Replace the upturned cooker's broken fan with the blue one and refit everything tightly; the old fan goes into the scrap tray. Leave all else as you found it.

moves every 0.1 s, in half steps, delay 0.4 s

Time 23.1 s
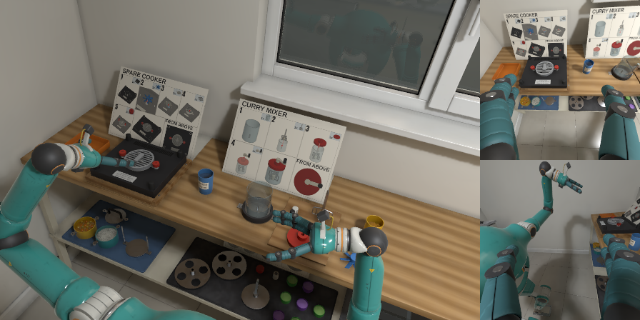C539 R534690414403514518519509598126t500425646i512574647m488574647e595754383 L416675470528554579592510461126t500575645i512426647m488426647e362707416

hold
R500494500 L500494500
R499482497e510478489 L499482497e503486503
R499466497e515458480 L499466496e503470503
R499452497e515446480 L499452497e502456501
R500448500e511444487 L500448500e503452499
R500450500e508446490 L500450500502500501500e501452498
R502458501e504454489 L500456500e499458496
R500460500502500501500e504456489 L500460500e499460496
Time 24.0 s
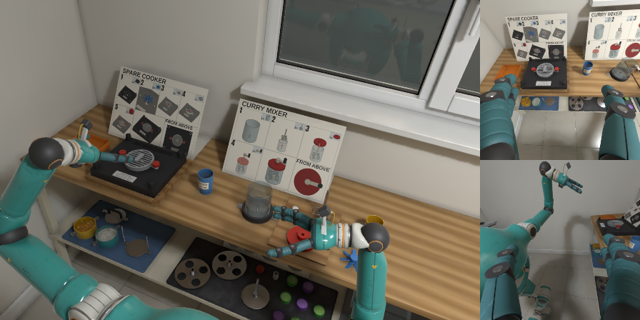C539 R534685413403514518519509598126t500425646i512574647m488574647e597749381 L416669469528554579592510461126t500575645i512426647m488426647e363704416

R500460500e503456491 L500460500e499460497
R500460500500500500500e503456491 L500460500e499460497
R501464503e504456489 L501462503e499460497
R501472503e503464484 L501472503498500499500e498468499
R501486503e503480484 L501488503e499484502
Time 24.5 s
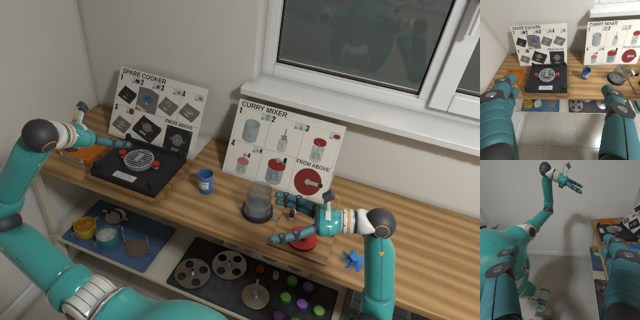C539 R534672413403514518519508598126t500425646i512574647m488574647e599735378 L416657469528553580592510461126t500575645i512426647m488426647e363691416

L501498503
R499502502498500499500
hold
hold
R501498498 E469500
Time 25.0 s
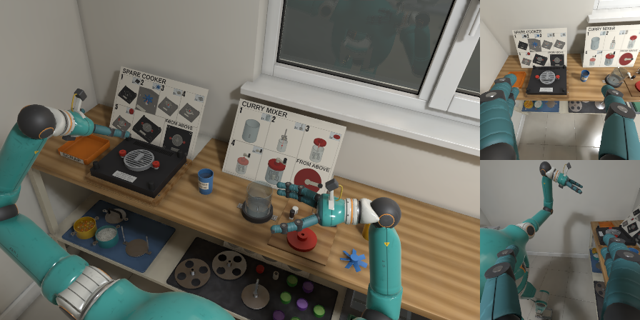C539 R534665414403514518519508598126t500425646i512574647m488574647e600725375 L416649469528554579592510461126t500575645i512426647m488426647e363682415

hold
hold
hold
hold
hold
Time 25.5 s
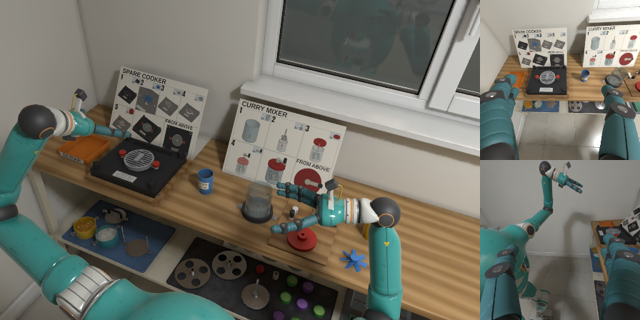C539 R534666414403515517519509598126t500425646i512574647m488574647e600725375 L416650470528554579592510461126t500575645i512426647m488426647e363683415

hold
B501501500
B502504500
B503507500
B505511500
B508514500
B509518500
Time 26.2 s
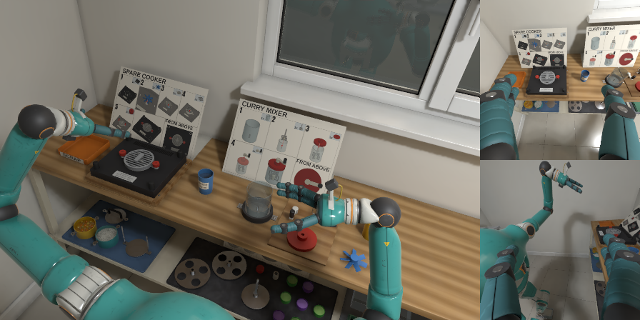C539 R534665414403515517519509598126t500425646i512574647m488574647e600725375 L416650470528554579592510461126t500575645i512426647m488426647e363683415

B510520500
B512523500
B514526500
B515529500
B516531500
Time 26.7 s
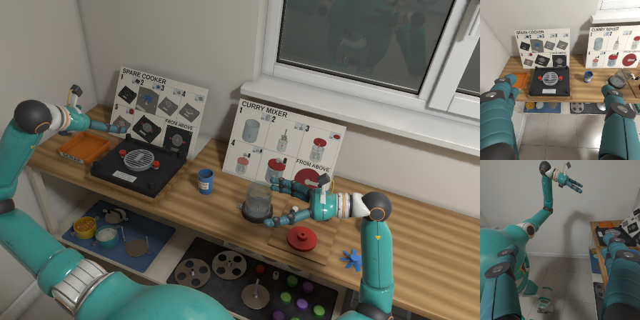C539 R530665419403515517519509598126t500425646i512574647m488574647e596725380 L412650475528554579592510461126t500575645i512426647m488426647e358682421

B517533500
B518535500
B518536500
B519537500
B520538500
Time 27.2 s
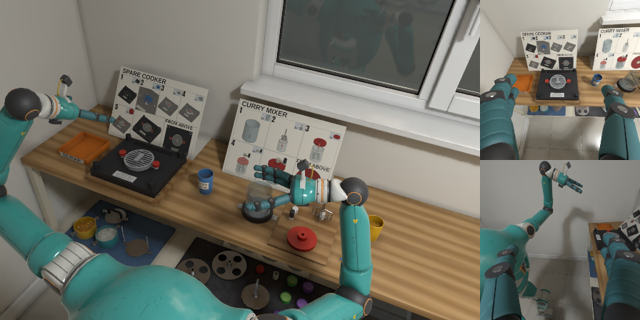C539 R519665431403515517519509598126t500425646i512574647m488574647e585725392 L401650487528554579592510461126t500575645i512426647m488426647e347682433

B520539500
B520540500
B520540500
B520539500
B520539500
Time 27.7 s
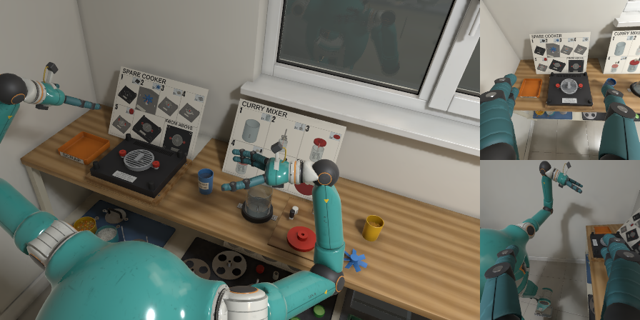C539 R504665448403515517519509598126t500425646i512574647m488574647e570725409 L387649504528554579592510461126t500575645i512426647m488426647e333682450

B520538500
B519536500
L500500500 B518535500
B517533500
B516531500
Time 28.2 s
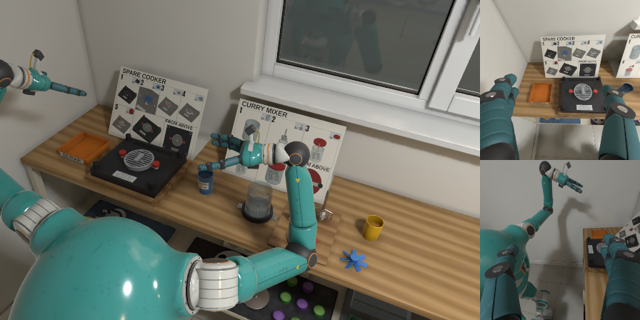C539 R489665466403515517519509598126t500425646i512574647m488574647e555725427 L371650522528554579592510461126t500575645i512426647m488426647e317682467

B515529501
B513527500
B512524500
B511521500
B509518500
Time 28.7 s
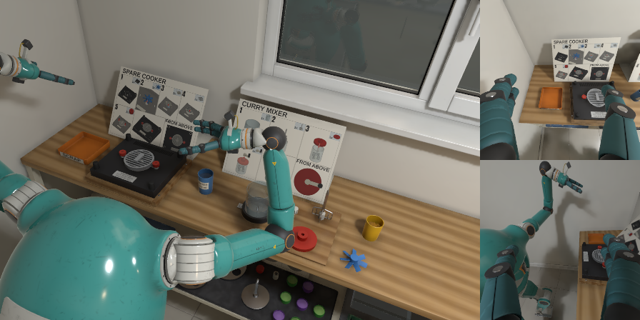C539 R475665482403515517519509598126t500425646i512574647m488574647e541725442 L357650538528554579592510461126t500575645i512426647m488426647e304683483

B507514500
B506511500
B504508500
hold
hold
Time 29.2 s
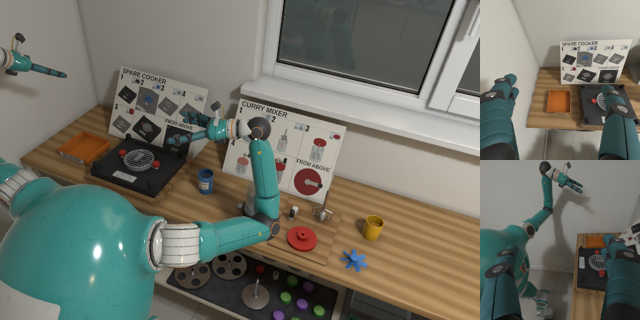C539 R466665492403515517519509598126t500425646i512574647m488574647e532725453 L348650548528554579592510461126t500575645i512426647m488426647e294683494

hold
hold
hold
hold
hold
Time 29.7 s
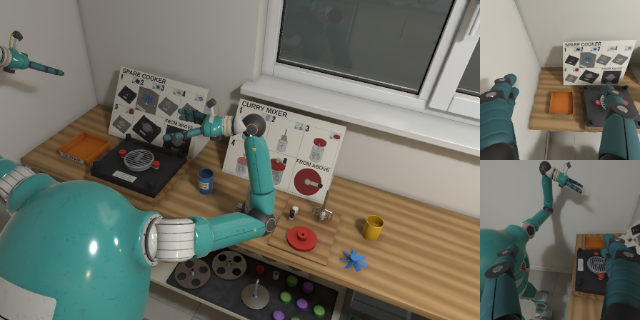C539 R463665495403515517519509598126t500425646i512574647m488574647e529725456 L345650551528554579592510461126t500575645i512426647m488426647e292683496

hold
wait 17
L504502501500502502500
L508504502501506506500
L511506505500508508500e505500507
L517506506502512511500e508502512
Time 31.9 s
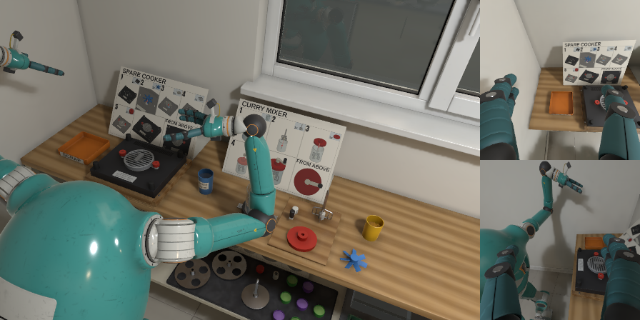C539 R463665495403515517519509598126t500425646i512574647m488574647e529725456 L345650551528554579592510461126t500575645i512426647m488426647e292683496

L521508507501514513500e509502514
L525510506502518517500e511498515
L527510506502520519500e513498517
L531512507503522521500e509496512
L535514508503524523500e511496515
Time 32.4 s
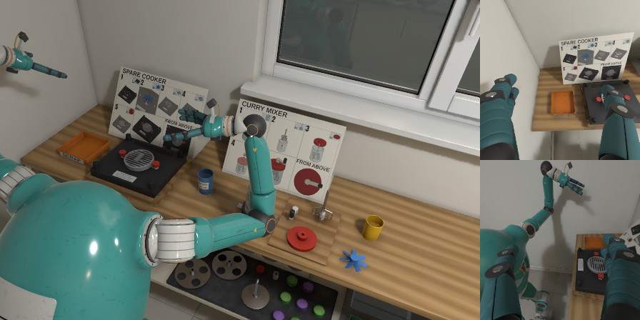C539 R463665495403515517519509598126t500425646i512574647m488574647e529725456 L348651552530555578587517455126t500575645i512426647m488426647e293682498

L538514506504528526500e514494518
L540512505504530526500e518492520
L542512503506530528500e516490518
L543512501506532528500e518488519
L543512501506534528500e518488519
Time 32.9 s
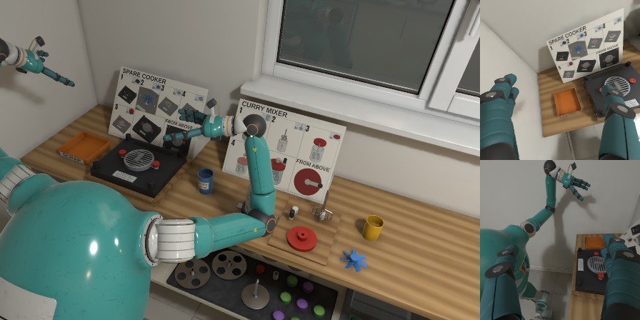C539 R463665495403515517519509598126t500425646i512574647m488574647e529725456 L357654554533560573572534439126t500575645i512426647m488426647e296681501

L543510501508534528500e518488519
L541510499507534530500e519482517
L540510497507534530500e517482514
L538508494508532528500e518480512
L536508494508532528500e514480509
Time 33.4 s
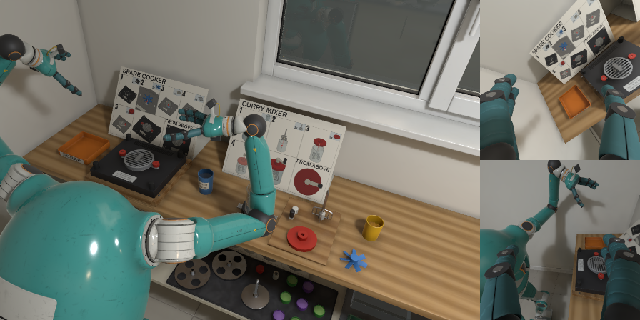C539 R463665495403515517519509598126t500425646i512574647m488574647e529725456 L368658554537566566540553425126t500575645i512426647m488426647e300678506

L532508495508532528500e515478507
L528506496508530526500e513478505
L524506495507526524500e510478502
L520504492507524522500e508478500
L518504494506524520500e506482499
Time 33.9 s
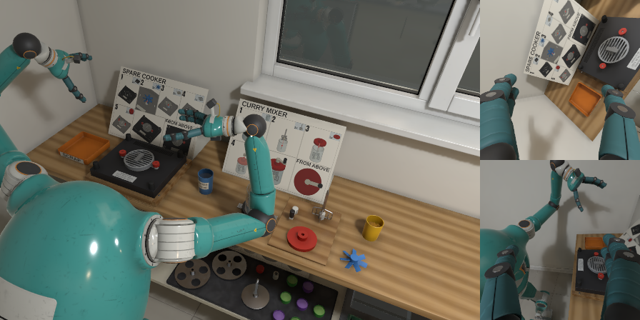C539 R463665495403515517519509598126t500425646i512574647m488574647e529725456 L378660553537571560504564423126t500575645i512426647m488426647e305673510

L515504495506520518500e506484499
L513504495505518515500e504486499
L510504494503514513500e506486499
L507502497504512511500e502490498
L505500497502510509500
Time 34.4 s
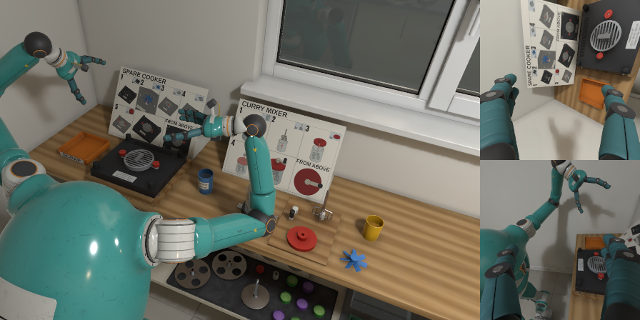C539 R463665495403515517519509598126t500425646i512574647m488574647e529725456 L384662552534575556468566432126t500575645i512426647m488426647e308667511

L502500498501506506500e501490496
L502500500501504504500
L500500500
hold
hold
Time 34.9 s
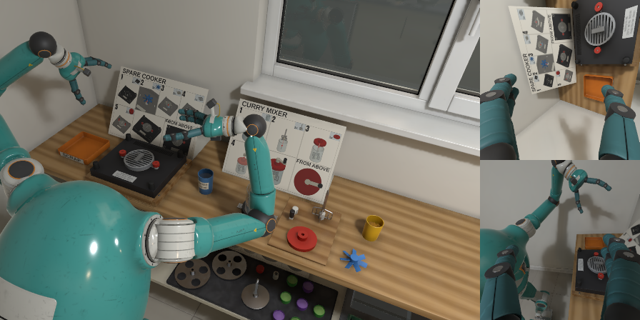C539 R463665495403515517519509598126t500425646i512574647m488574647e529725456 L387662551532577555454563438126t500575645i512426647m488426647e309664511

Rt500501500i500499500m500499500 Lt500499500i500501500m500501500
R500500500497502497500t500509500i500491500m500491500 L504502499t500491500i500509500m500509500
R500500500493504494500t500512500i500488500m500488500 L508504500t500488500i500512500m500512500
R500498500488506489500t500511500i500489500m500489500 L516508500500502502500t500489500i500511500m500511500
R502498498484508482500t500508499i500490499m500490499 L523512499500504502500t500492500i500511500m500511500
R509498496475514476500t500506500i500489500m500489500 L531518499499506504500t500493500i500511500m500511500
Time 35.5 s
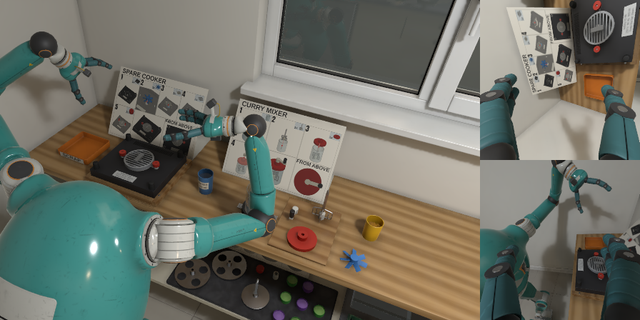C539 R463665495403515517519509598126t500426646i512573647m488573647e529725456 L387663551532577555452563439126t500574646i512427647m488427647e309663510

R516498493469518473500t500506500i500489500m500489500 L537522498499508506500t500494500i500511500m500511500
R527500490464522469500t500506500i500488500m500488500 L546526496499510506500t500494500i500511500m500511500
R540502486460528466500t500507500i500489496m500489496 L550532497498512508500t500494500i500511496m500511496
R556506480460532466500t500508500i500489491m500489491 L554538496498514508500t500493500i500511492m500511492
R569508477462536469500t500509500i500487485m500487485 L556540496500514508500t500492499i500513485m500513485
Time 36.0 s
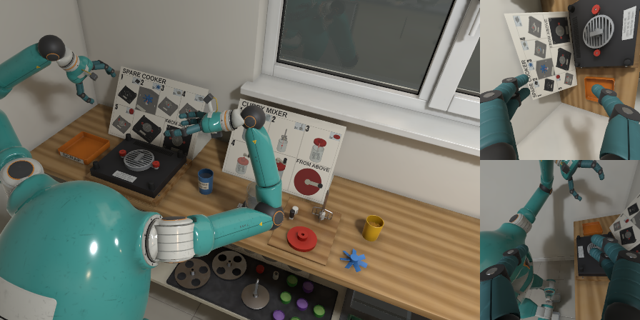C539 R464665494408533522530522593095t500442646i512554647m488554647e534716454 L393666550532578553448562440095t500558646i512446647m488446647e312663513

R580512471464538469500t500509496i500489488m500489488e533426427 L556540496500514508500t500491496i500512487m500512487
R591516469464540467500t500509493i500490493m500490493e536414397 L553542493498514508500t500491493i500511492m500511492
R598520465468544468500t500509489i500497497m500497497e527418381 L549544493499512506500t500491490i500510497m500510497
R603522464472546469500t500512487i500496499m500496499e513428388 L546546494499512506500t500487487i500506499m500506499
R604526464475548468500t500510491e503440398 L544546494499512506500t500489490i500505500m500505500
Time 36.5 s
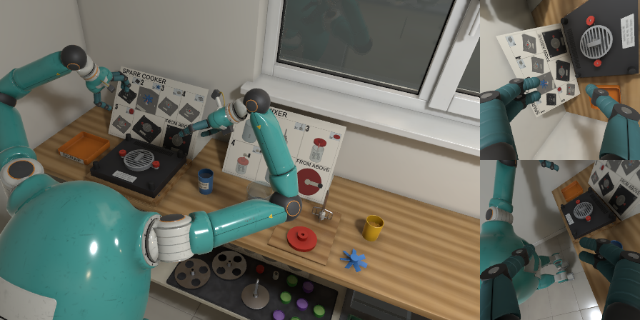C539 R479668490430566527562538569063t500453646i512534635m488534635e544695445 L407675549532581549438557447065t500548645i512466636m488466636e322665521

R604528466476548468500t500508495e496452411 L540546495499510506500t500492494
R602532466480550469500t500500503i500498500m500498500e490460416 L538548494499510504500t500495498
R602536466485552468500t500504501i500492497m500492497e487470421 L535550491497510503500t500495500
R600538465489552469500t500501499i500499500m500499500e483470422 L531550491497510505500t500495501
R600540465491552467500t500503498i500502501m500502501 L530550493497510505500
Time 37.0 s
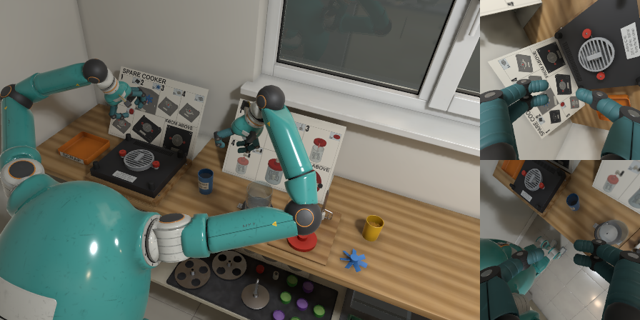C539 R507674480464589528592529525039t500470630i512526631m488526631e549675416 L420687548532584544428552453036t500530630i512477631m488477631e332668527

R600542465493552466500t500501498 L526550492499510504500t500498500
R600544465497552467500e458452425 L523552491499510504500
R600548467503552468500 L521552490501510504500
R600550467505550468500 L516554491501510504500
R600554467509548471500e470478462 L514556491499508506500
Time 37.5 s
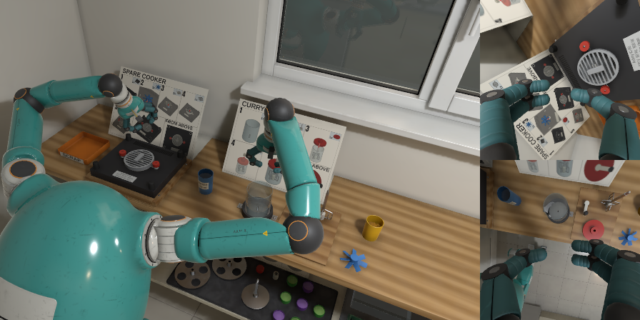C539 R535685471504597524597502476034t500473630i512524630m488524630e544665394 L429701546532586539422548459028t500523630i512478631m488478631e339673530

R599556469514548476500e478488470 L512554491492504506500
R601558470516544483500e482490480 L510550490483496511500
R602560468517542489500e489492487 L508546492476488515500
R595560468519540496500e495498495 L505542495469482520500
R588556473520536502500e502504500 L503534497467478521500
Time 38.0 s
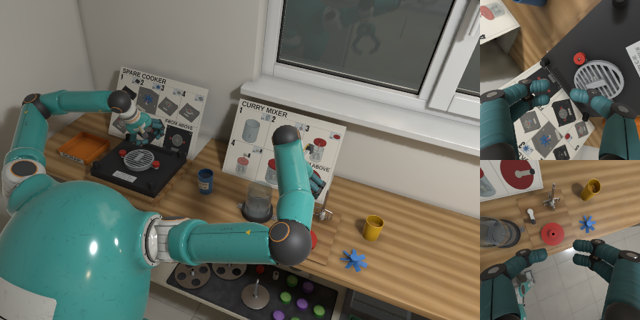C539 R563698462540590517573480435035t500474629i512526631m488526631e534655379 L433715543531588536417543465027t500523629i512478631m488478631e343680533

R577550476520532504500e507508504 L502528498467478521500
R566544480518526504500 L502520498470480522500
R553536485514522503500 L502514500478484517500
R540528488510516502500 L500510500485488511500
R526518492506510501500 L500504500492494506500
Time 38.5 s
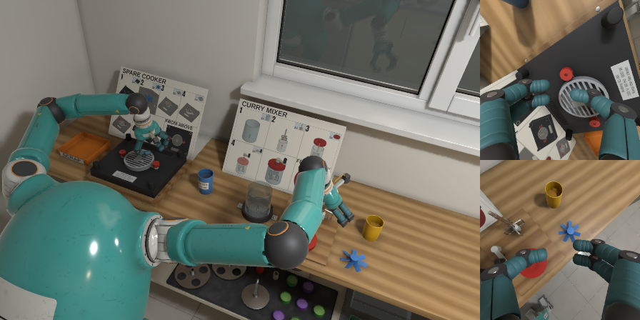C539 R589713453550586514544489411035t500474629i512526631m488526631e532654376 L435727541513598515418519446027t500523629i512478631m488478631e353684535

R515510495504506499500
R507506497502504498500
hold
hold
hold
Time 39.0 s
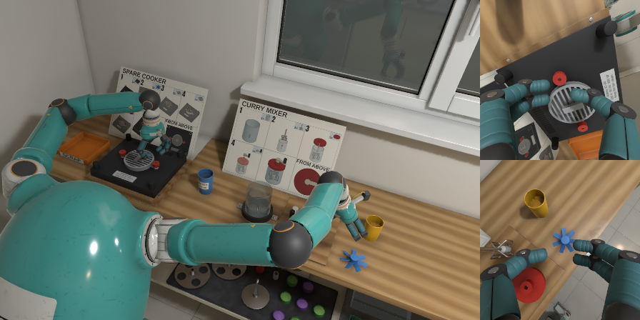C539 R600720450550585515529500404035t500474629i512526631m488526631e534656378 L435730541500600499424500435027t500523629i512478631m488478631e361685535

L500512500500514500500
L502522500500530500500
L502528500500548500500
L500526498500558500500
L500526498500546500500
L500524500500524498500
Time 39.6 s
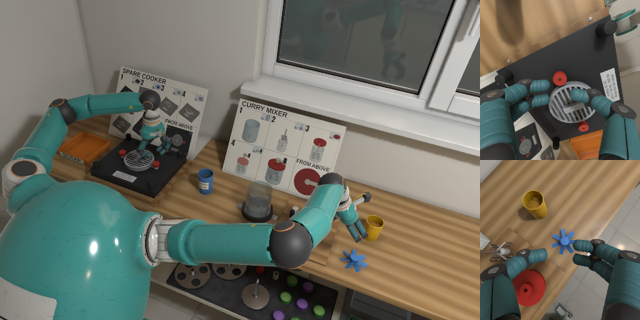C539 R601721449550585515528500404035t500474629i512526631m488526631e534656378 L435731541500600500421500438027t500523629i512478631m488478631e361686535

L500524500500510500500
L498522502t500497500i500504500m500504500
L500512500t500496500i500505500m500505500
Lt500496500i500505500m500505500
Lt500497500i500505500m500505500
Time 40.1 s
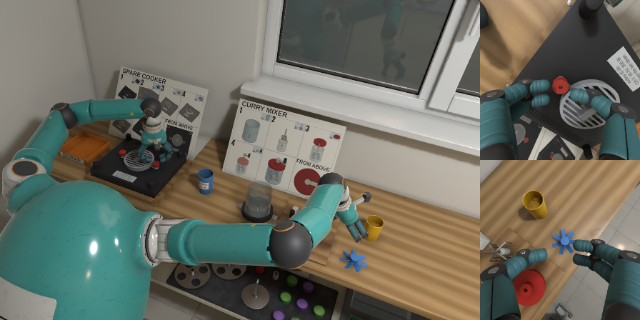C539 R601721449550585515528500404035t500474629i512526631m488526631e534656378 L435738540500600500404501473027t500523629i512478631m488478631e361690536

Lt500502500i500505500m500505500
Li500505500m500505500
Lt500498499i500502499m500502499
Lt500492497i500505497m500505497
Lt500487494i500508495m500508495
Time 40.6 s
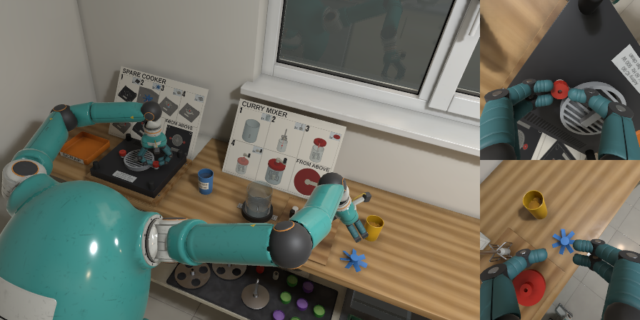C539 R601721449550585515528500404035t500474629i512526631m488526631e534656378 L435741541500600500403500474019t500519630i512484631m488484631e361691536

Lt500487493i500510494m500510494
Lt500486493i500512494m500512494
Li500512493m500512493
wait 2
L500502500500452498500
L500502500500402498500e500494500
L500502500500382500500
L500500500500380500500
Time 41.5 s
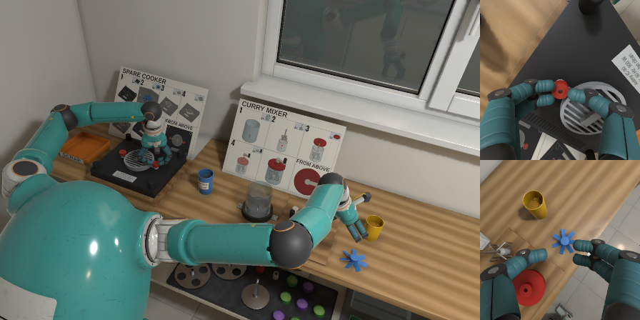C539 R601721449550585515528500404035t500474629i512526631m488526631e534656378 L435740541500600500404500474017t500519630i512485631m488485631e361691536

L500500500502380500500
L500500500502380500500
L500500500502380500500
L500500500500380498500
L500500500500380498500
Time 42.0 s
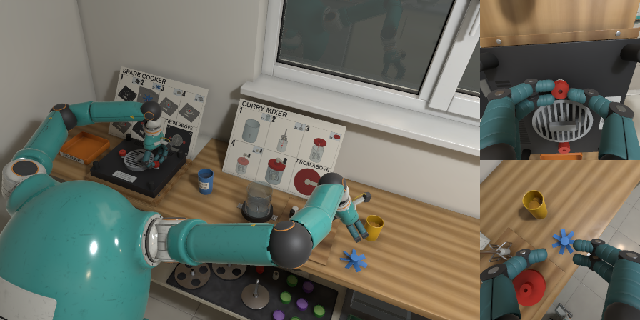C539 R601721449550585515528500404035t500474629i512526631m488526631e534656378 L435740541500600500460500408017t500519630i512485631m488485631e361690536

L502500500502380500500e500494500
L502500500502380502500
L502500500502380500500
L502500500500380500500
L502500500500380500500
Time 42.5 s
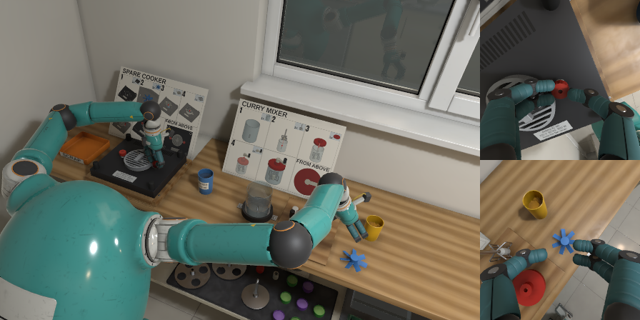C539 R601721449550585515528500404035t500474629i512526631m488526631e534656378 L435740541501600500564499423017t500519630i512485631m488485631e360691536

L502500500502380500500
L502500500502380500500
L502500502500380500500e500494500
L502500502500380500500
L502500502502380500500
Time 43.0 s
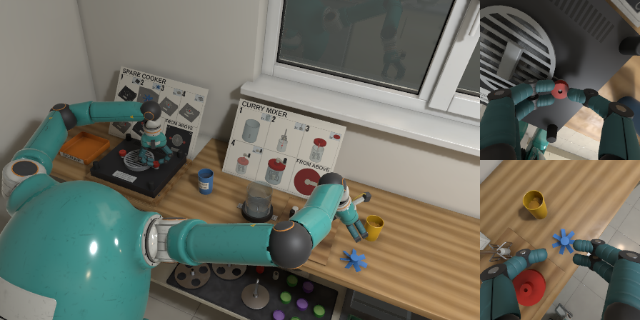C539 R601721449550585515528500404035t500474629i512526631m488526631e534656378 L435740540500600500597500523017t500519630i512485632m488485631e361690536

L500500500502380500500
L500500500500380500500
L500502502500380500500
L500500502500380500500
L500500502500380500500e500494500
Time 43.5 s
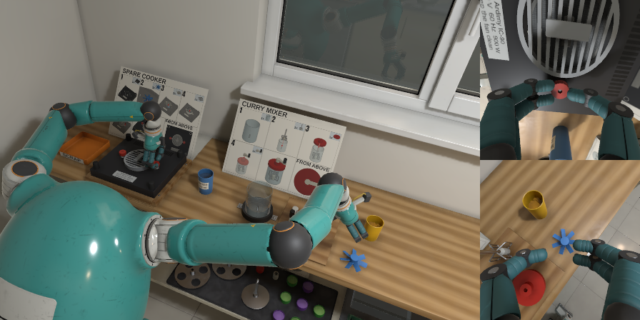C539 R601721449550585515528500404035t500474629i512526631m488526631e534656378 L435740540500600501523499597017t500519630i512485632m488485631e361689536

L500500500500380500500
L500500500500388500500t500490495i500510495m500510495
L500500500500430500500t500497498i500504498m500504498
L500502500500474500500t500501500i500499500m500499500
Lt500502500i500498500m500498500
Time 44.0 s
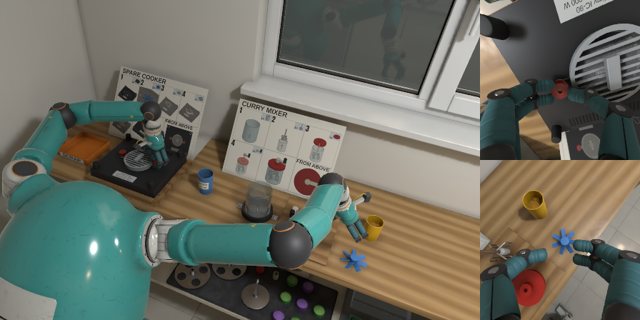C539 R601721449550585515528500404035t500474629i512526631m488526631e534656378 L435740541500600501424500564017t500519630i512485632m488485631e361689536

Lt500504500i500496500m500496500
Lt500505500i500495500m500495500
Lt500502500i500495500m500495500
Li500497499m500497499
Li500499499
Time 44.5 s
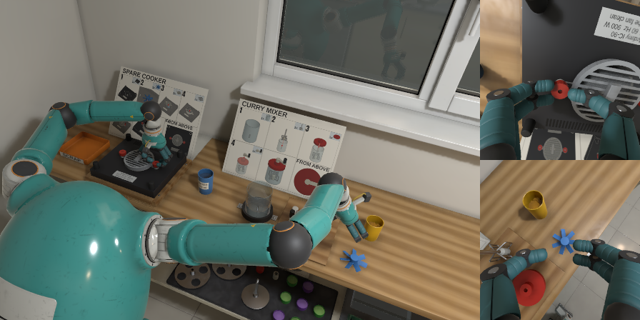C539 R601721449550585515528500404035t500474629i512526631m488526631e534656378 L435740541500600501404500527019t500520630i512484632m488484631e361689536

Lt500499500
L500498500500508500500
L500498500500550500500
L500500500500594500500
L500502500500616500500
L500500500498622500500
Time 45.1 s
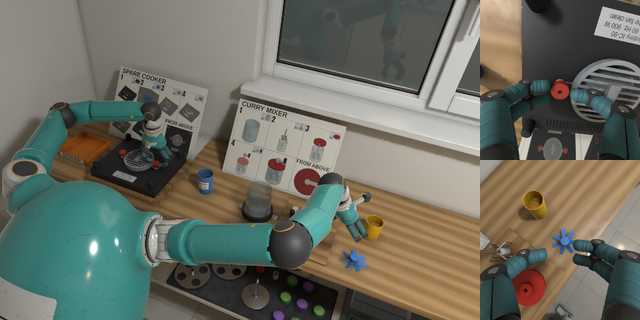C539 R601721449550585515528500404035t500474629i512526631m488526631e534656378 L435740541500600500404500527027t500523629i512479631m488479631e361689536

L500500500500620500500
L500500500500620500500e500496500
L500500500500622502500
L500500502500622500500
L500500500500622500500
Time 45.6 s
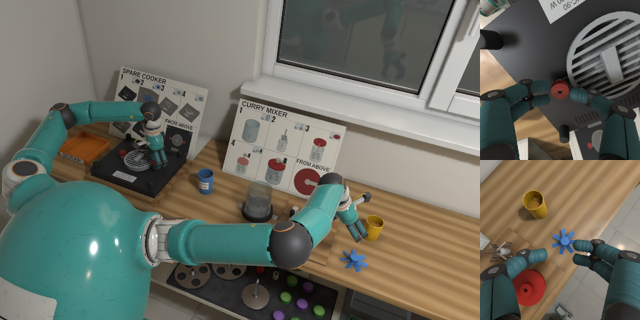C539 R601721449550585515528500404035t500474629i512526631m488526631e534656378 L435740541501600500453500588026t500522629i512479631m488479631e361690536

L500500500500622500500
L500500500500622500500
L500500500500622500500
L500500500500620500500
L502500500500620500500e500494500
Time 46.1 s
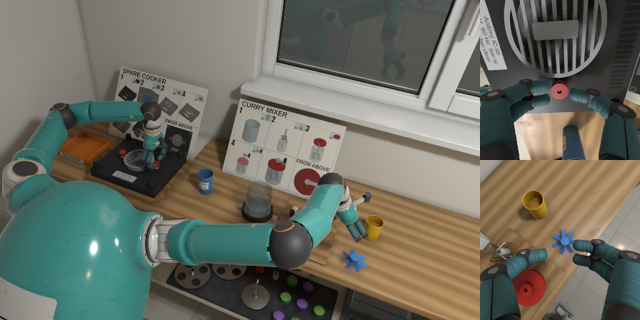C539 R601721449550585515528500404035t500474629i512526631m488526631e534656378 L435740541500600501558499581026t500522629i512479631m488479631e361690536

L500500500500620500500
L500500500500622502500
L500500500498622502500
L500500500498622500500t500496500i500504500m500504500
L500500500500620500500t500495500i500505500m500505500
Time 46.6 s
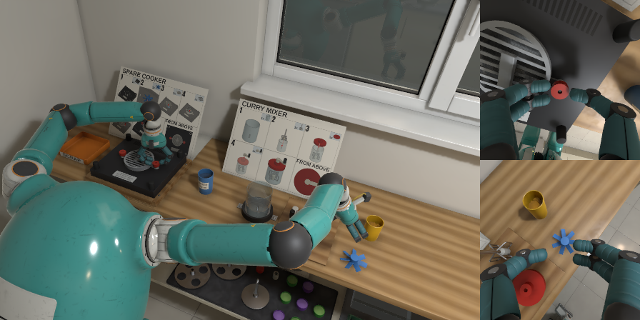C539 R601721449550585515528500404035t500474629i512526631m488526631e534656378 L435740541501600501599499483026t500522629i512479631m488479631e361690536

L500500500500612500500i500505500m500505500
L500500500500572500500t500502500i500505500m500505500
L498502502500528500500i500505500m500505500
Li500505500m500499500
Lt500498499i500502499m500502499
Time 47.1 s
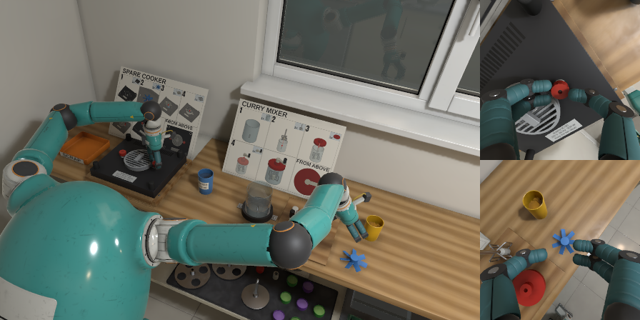C539 R601721449550585515528500404035t500474629i512526631m488526631e534656378 L435740541500600500538500407023t500520629i512481631m488480631e361691536

L500500498500492500500t500492497i500505497m500505497
L500500498500450500500t500488494i500509495m500509495
L500500498500404500500e498494500
L500500500500382500500t500492496i500507496m500507497
L500500498500380500500t500490495i500509495m500509496
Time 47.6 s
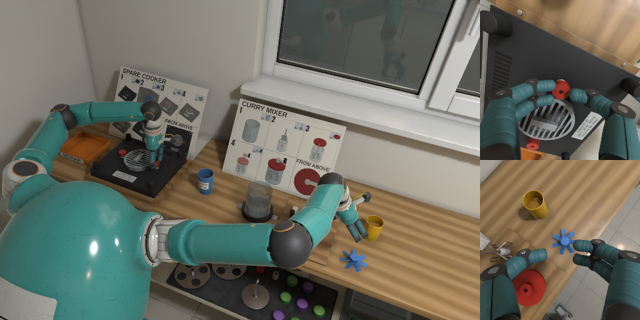C539 R601721449550585515528500404035t500474629i512526631m488526631e534656378 L435740541500600501495501400019t500521629i512486631m488485631e361691536

L500500498500380500500t500489494i500510494m500510495
L500500498500378500500t500488493m500511494
L500500498502378500500
L500500498502378500500
L502500498502378500500
